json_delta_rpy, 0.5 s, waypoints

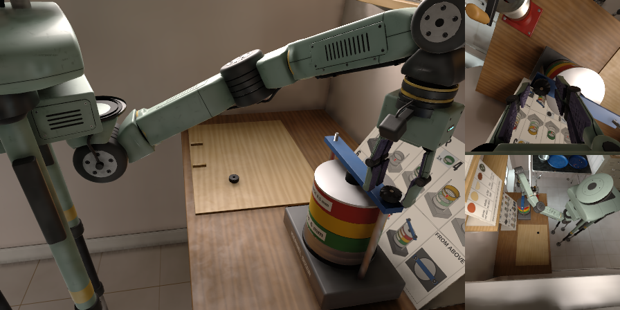R 595 -452 287, 0 0 -100, -15 99 0, 46. Base. Camera 176 -667 593, 42 73 -54, 87 -49 1

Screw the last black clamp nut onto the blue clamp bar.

{"arm": {"position": {"x": -12.7, "y": 74.9, "z": 42.5}, "rotation": {"roll": -0.1, "pitch": -0.1, "yaw": 22.0}}, "base": {"forward": -0.1, "left": 0.1, "turn_left": 0.0}}
